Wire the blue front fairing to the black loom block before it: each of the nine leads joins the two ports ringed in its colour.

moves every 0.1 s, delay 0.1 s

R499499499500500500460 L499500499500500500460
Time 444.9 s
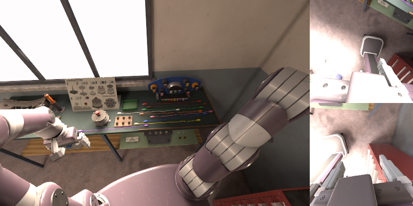C549 R606646324501600500596499528094e565542296 L408634305500600500596500527094e435533258

R493498501501500500460 L499500500501500500460
R483497504502500501460 L499501502502500501460
R468496509504500501471 L499501503504500501470
R452494513506500502500 L499501503504500501500
R443493516507500502500 L499502504505500501500
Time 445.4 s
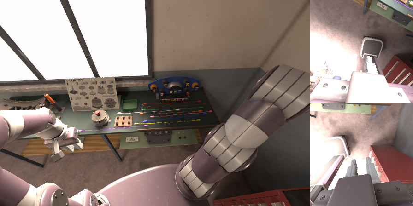C549 R594645328499600505596499528025e557539294 L408635306498600505596500527026e436533257

R440492516508500503500 L499503507507500502500
R440492516508500503500 L499503508509500502500
R441492516508500504500 L500503508509500502500
R440493517508500504500 L500502508509500503500
R441493517508500504500 L500502509509500503500
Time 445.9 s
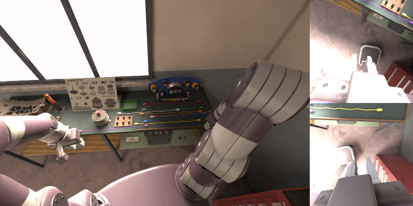C549 R564642337496598519596499528025e542534288 L408636311494598519596500527026e437533255

R440492517508500504500 L500502509510500502500
R439492517507500504500 L500503509509500502500
R440492516507499503500 L499502507508499502500
R441492517508499504500 L499501505506499502500
R450493514507500504500 L500500503504500501500
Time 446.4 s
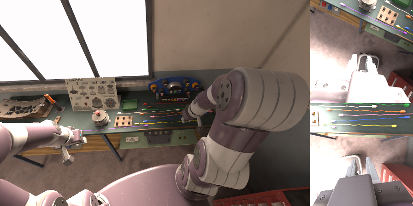C549 R534639346492595531596499528025e534533283 L408638315490594532596500528026e438533254

R463494510505500503500 L501500503504500501500
R478496506 L501500503
R489497503
R497498501501500501500
hold
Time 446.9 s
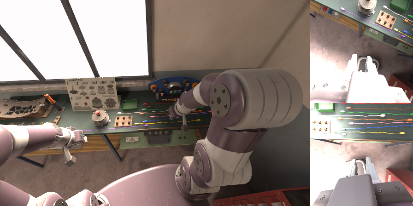C549 R524637349490593536596500528025e532533283 L408638316489593536596500528026e438533254

hold
hold
hold
L500499499
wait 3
B502498499
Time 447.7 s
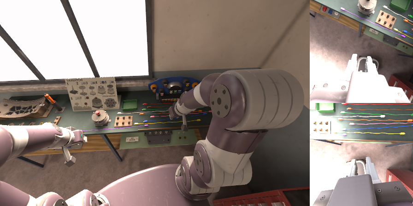C549 R524637349490593536596500528025e532533283 L408638316489593536596500528026e438533254

B507492496
B513483492
B520474488
B526466485
B532460482
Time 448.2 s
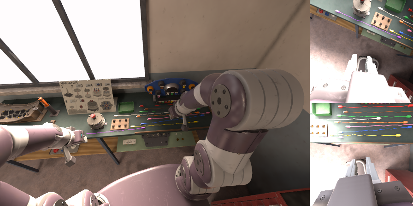C548 R524637350490593536596500528025e533533284 L409638316490593536596500528026e439533255

B536454479
B539449477
B541447475
B543445474
B544444474
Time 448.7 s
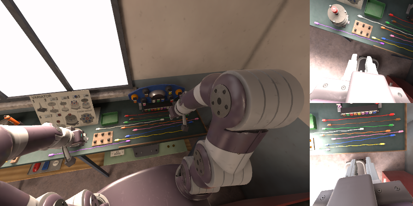C548 R524637350490593536596500528025e532533283 L408638316490593536596500528026e439533254

B542445475
B540448476
B537451478
B534457480
B529463483
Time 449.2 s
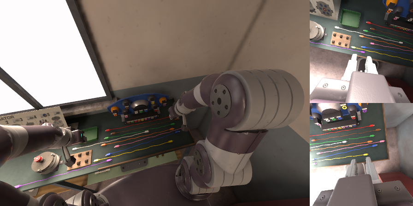C549 R523638349490593536596500528025e531533282 L408638315489593535596500528026e438533253

B524470486
B517478490
B511487494
hold
R497498496
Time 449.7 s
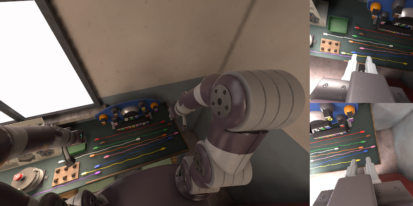C549 R523638349489593536596500528025e531533281 L408638315489593535596500528026e437533252

hold
hold
hold
hold
hold
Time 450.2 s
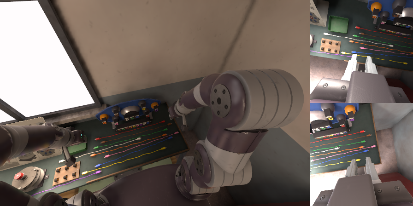C549 R524637349490593536596500528025e532533283 L408638316489593536596500528026e438533254

hold
hold
R500500499 L500500499
R500503500e500504500 L500503500e500504500
R500508500e500509500 L500508500e500509500
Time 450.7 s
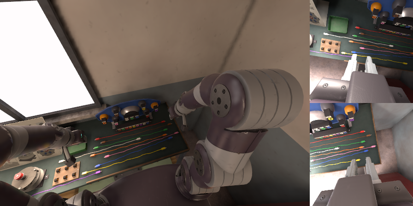C548 R524638350490593536596500528025e532533283 L408638316489593536596500528026e438533254

R500513500e500514499 L500513500e500514499
R500518499e500519500 L500518499e500518500
R500523499e500522502 L500523499e499521502
R500528499e500523505 L500528499e497524504
R501525500e500523503 L500525500e499523502
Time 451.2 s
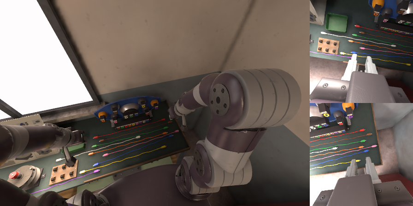C549 R523639349490593536596500528025e532533285 L408639316489593536596500528026e437533255

R501523500e500523501 L500523500e500523500
R500521500e500522499 L500521499e501522499
R500522499e500523499 L501521499e500523499
R500521499e500523499 L500521499e500523499
R500521499e500522499 L500522499e500523500
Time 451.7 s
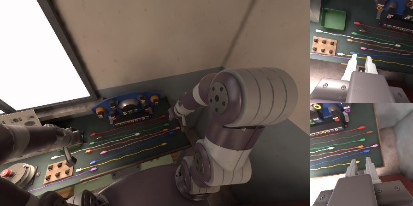C549 R524639349490593536596500528025e532532285 L408639316489593536596500528026e437532255

R500522500e500522500 L500523500e500523501
R500523500e500523501 L500522500e500523500
R501522500e500523500 L500522500e500523500
R501521499e500523499 L500521499e500522499
R500521499e500522499 L500521499e500522499
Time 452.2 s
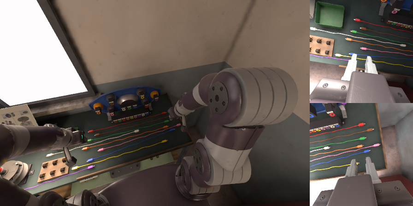C549 R524639349490593536596500528025e532532285 L408640316489593536596500528026e437532255

R500522499e500522500 L500521499e500522500
R500522500e500522500 L500522500e500522500
R500521500e500522500 L501522500e500523500
R500521500e500522499 L501521500e501522499
R500520499e500522498 L500520499e501522499
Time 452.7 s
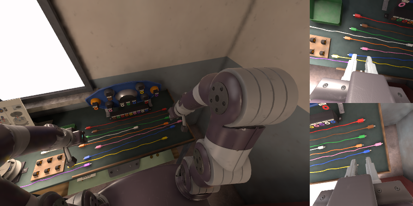C549 R524639349490593536596500528025e532533284 L408639316489593536596500528026e438533255

R500518499e500521496 L500518499e502521497
R500513500e500518495 L500513499e503519496
R500508500e500512497 L500508500e502512497
hold
hold
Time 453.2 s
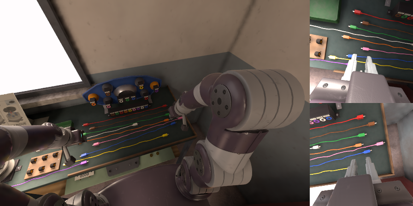C549 R523637350490593536596500528025e532533283 L408637316489593536596500528026e438533254

R501498499499505500500 L499498499500495500500
R503496499499511501500 L499496498499489499500
R504493499498518501500 L498494496498482498500
R505492498497524501500 L497492495498476497500
R505490498497527502500 L496490495499473497500
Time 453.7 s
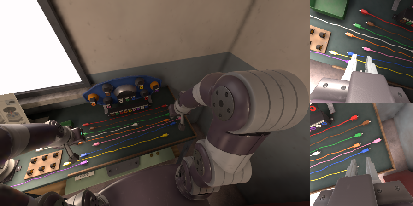C549 R525635349497594535600502505025e532532281 L408635315484594531587498550026e439532252

R505490498497528502500 L497489495499472497500
R505489497497528503500 L497489495499471497500
R506490497497528503500 L497489496500471496500
R505490498498528503500 L498490496500472496500
R505490498498528503500 L498490496501472496500
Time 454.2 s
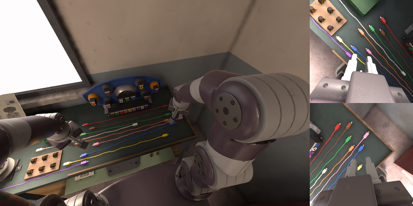C549 R528629348508595529590506456025e532532278 L406630313478595520552494585026e441532250

R504489498498528504500 L498490495501472497500
R504490497499528504500 L498489495501473497500
R504490497499527503500 L498489496501473497500
R505490497499527503500 L498489496502472497500
R504489498500527504500 L499490496502473497500
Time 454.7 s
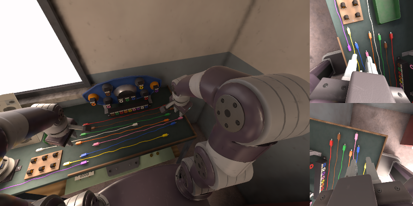C549 R530624347515597521557509419025e532532278 L405624311476596510504490599026e441532249

R504490498500526503500 L499490496502474497500
R503492498501521502500 L499492497502480498500
R502495498500514502500 L499495498502486499500
R501497499500507501500
L500499499500498500500
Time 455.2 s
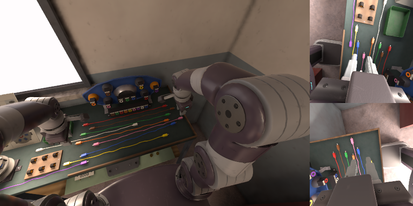C549 R531621346517597517528512405025e532532277 L404621309476597506473488595026e441532249

hold
hold
B500503500
B501513500
B502528501
B503542501
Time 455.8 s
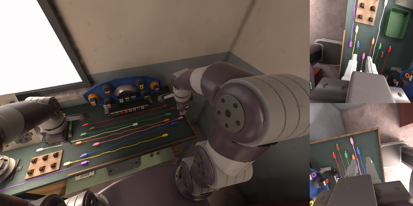C549 R531621346516597517528512405025e528532277 L404621309476597505473488595026e437532248

B503553502
B503559502
B504563502
B504561501
L502499501 B504557501
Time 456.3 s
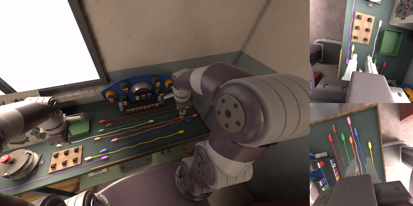C548 R531621346517597517528512405025e529532277 L405621309476597505473488595026e438532249

B503547502
B502537502
B501523501
hold
hold
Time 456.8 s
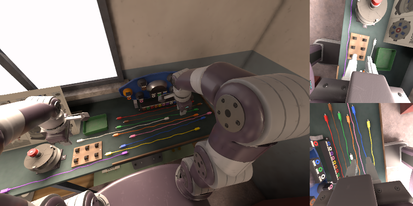C548 R532620346517597517528512405025e534532278 L406621310477597505473488595026e443532250

hold
hold
hold
hold
hold
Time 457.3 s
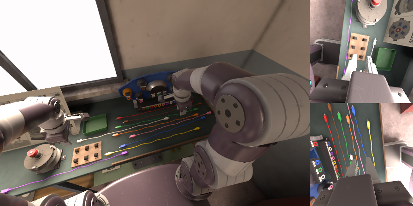C549 R531621346517597517528512405025e532532278 L405621309476597505473488595026e441532249

hold
R498508504500500499500 L497507504499500501500
R493517509499500498500 L492517510498499501500
R488530517498500496500 L485529518496499502500
R484539524498499495500 L480538524495499503500
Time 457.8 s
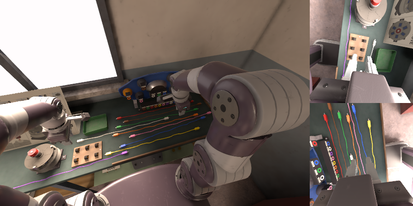C548 R530625349519597516528510405025e529533287 L402626312475597503472490595026e437533259

R482545527497499494500 L478544527495499504500
R482545526498499494500 L478545527495498504500
R483545524498499494500 L478544526495499504500
R484542523499499494500 L479541525495499504500
R487534519499499496500 L484532520497499503500
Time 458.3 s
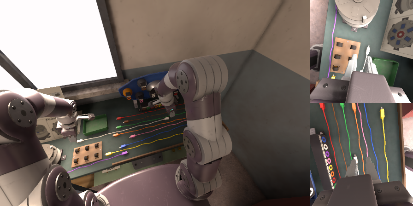C549 R521648362529595511530502405025e518545314 L392649325470595492470498595026e426545287

R491523513499499497500 L489522513498500503500
R496510505500499499500 L495510505
L499502501
R501499499
hold
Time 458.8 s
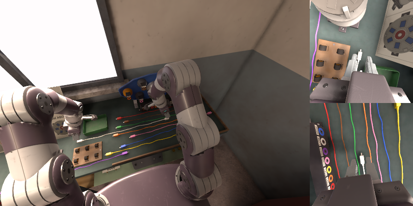C549 R518657367533594510531500405025e515550320 L388657330467594489469500595026e424550293

R500500500
hold
R500500499 L501500498502500500495
R501502499 L502500497504500501500
R501504499500501500500 L502501496505501502500
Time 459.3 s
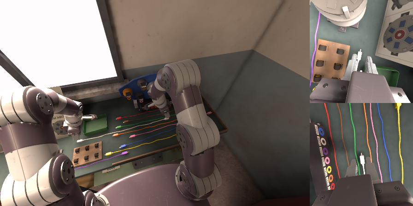C549 R518657367532594510531500405025e515550320 L388657330467594491470499595021e424550292

R500504499 L502501496506501502500
R500504499 L502502496506501502500
R500503499 L502502497506501502500
R500503499 L502502497506501502500
R500503500501501500500 L502502497506501502500
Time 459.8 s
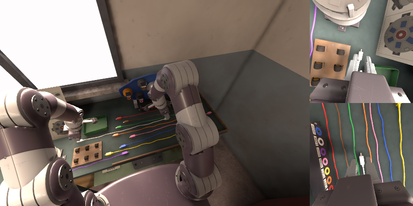C549 R518659367533594510530500405025e514552321 L389659329464593501471488595021e426548289

R500504500 L502503497504501501500
R501504499 L502504499502501500500
R501505499 L501504500
R500505499 L500504500
R500505499 L500504500
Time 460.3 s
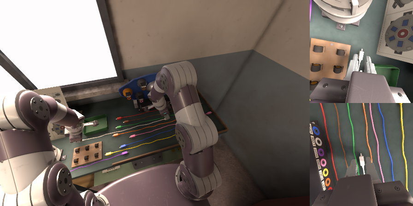C549 R518662367533594510529500404025e513553323 L389661328463593506473483595021e425549289

R500505499500501500500 L500504500
R501506499 L500504500
R500505499 L500504500
R500504499 L500505500
R500504499 L500505501
